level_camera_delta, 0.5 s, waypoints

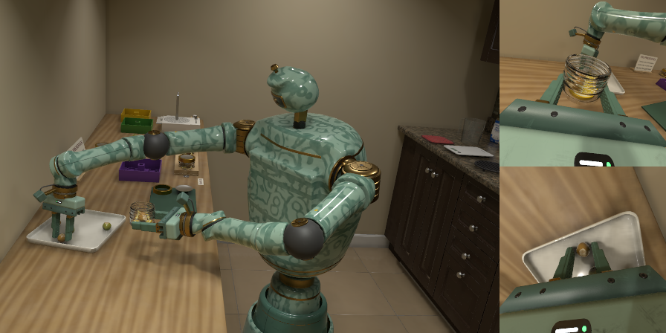R -488 700 1280, -4 99 -14, -95 0 30, 33. L -241 598 1217, -96 12 24, 24 -1 97, 62. Base. Camera 1596, 3 32 95, 100 -10 0

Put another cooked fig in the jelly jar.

R500500500500500500499 L500500499500500500490 B500500500
